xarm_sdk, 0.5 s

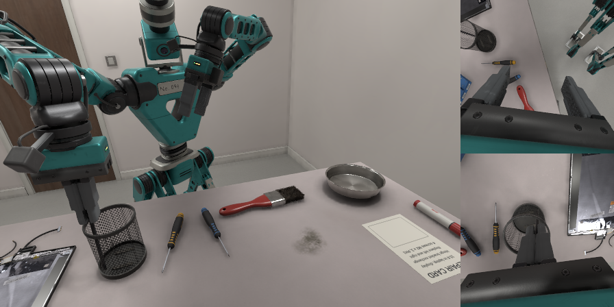R 448 -447 137, 1 -7 -100, -49 -87 5, 5. L 374 -150 234, -18 -36 -92, -47 85 -24, 84. Camera 846 -504 369, -64 65 -41, 73 68 -7
right.set_servo_cartesian([448.3, -446.8, 136.6, 177.1, -2.5, -29.5])
right.set_gripper_position(44)
left.set_servo_cartesian([374.5, -150.0, 234.5, -165.3, -18.5, -155.9])
left.set_gripper_position(760)

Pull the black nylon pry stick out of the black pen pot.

right.set_servo_cartesian([436.3, -438.8, 139.4, 178.7, -0.7, -23.2])
right.set_gripper_position(0)
left.set_servo_cartesian([388.3, -189.0, 207.0, -159.7, -32.4, -141.8])
left.set_gripper_position(692)
